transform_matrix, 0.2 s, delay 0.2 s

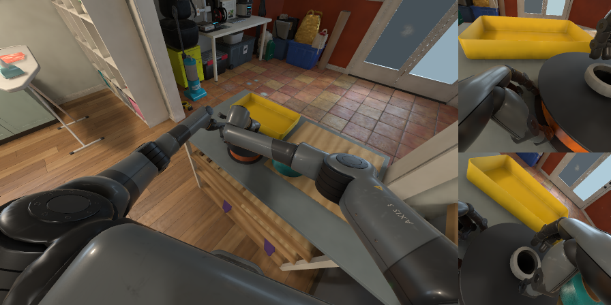R 648 111 904, 2 -1 -100, 92 -38 2, 63, tips 16 7 124, 27 87 124, 6 86 125, -13 42 57. L 690 207 815, -20 -60 -77, -97 23 7, 40, tips 19 -7 124, 27 -84 125, 6 -44 75, -13 -40 67. Base. Camera 120 25 1437, 59 20 -78, 32 -95 0
right matrix: 0.382 0.924 0.017 0.648 0.924 -0.381 -0.007 0.111 -0.001 0.018 -1.000 0.904; gripper: 0.063; thumb: 0.016 0.007 0.124; index: 0.027 0.087 0.124; middle: 0.006 0.086 0.125; ring: -0.013 0.042 0.057
left matrix: -0.138 -0.971 -0.197 0.690 -0.763 0.231 -0.603 0.207 0.631 0.067 -0.773 0.815; gripper: 0.040; thumb: 0.019 -0.007 0.124; index: 0.027 -0.084 0.125; middle: 0.006 -0.044 0.075; ring: -0.013 -0.040 0.067
base: 0.000 0.000 0.000

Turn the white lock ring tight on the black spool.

right matrix: -0.132 0.979 0.158 0.626 0.991 0.129 0.025 0.095 0.004 0.160 -0.987 0.914; gripper: 0.071; thumb: 0.016 0.003 0.124; index: 0.027 0.091 0.124; middle: 0.006 0.090 0.125; ring: -0.013 0.040 0.065
left matrix: -0.141 -0.971 -0.193 0.689 -0.764 0.231 -0.603 0.205 0.630 0.062 -0.774 0.807; gripper: 0.037; thumb: 0.014 -0.010 0.124
